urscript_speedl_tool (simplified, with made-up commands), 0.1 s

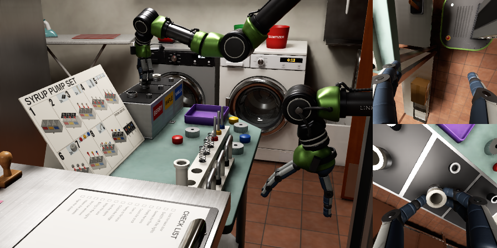R -166 373 1519, 2 100 -3, 40 -3 -92, 28, tips 0 -22 144, 12 23 146, -12 24 146. L 254 494 820, -24 97 6, 93 25 -26, 126, tips 0 75 145, 12 -74 147, -12 -74 147. Base. Camera 1340, 0 34 94, 100 1 0

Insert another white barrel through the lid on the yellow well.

right: speedl(in_tool([0.000, 0.000, 0.000, 0.00, 0.00, 0.00]), a=5)
right: rq_move(225)
right: set_thumb([0.000, -0.107, 0.040])
right: set_index([0.000, 0.104, 0.039])
right: set_middle([0.000, 0.104, 0.040])
left: speedl(in_tool([0.000, 0.000, 0.000, 0.00, 0.00, 0.00]), a=5)
left: rq_move(0)
left: set_thumb([0.000, 0.000, 0.000])
left: set_index([0.000, 0.000, 0.000])
left: set_middle([0.000, 0.000, 0.000])
set_base([0.000, 0.000, 0.00])
